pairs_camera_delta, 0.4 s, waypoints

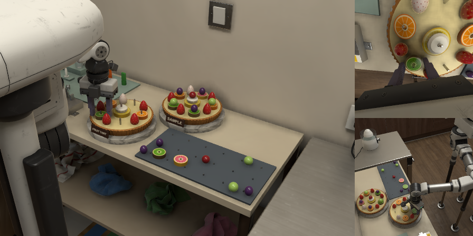R -251 -17 1318, -3 86 51, 97 14 -18, 48. Base. Camera 729, 3 -86 -51

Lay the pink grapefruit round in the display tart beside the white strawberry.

position x=+0 y=-7 z=-4 rotation rx=+0.0 ry=+0.0 rz=-0.1 grip=+8 | base forward=+0 left=+0 turn_left=+0.0
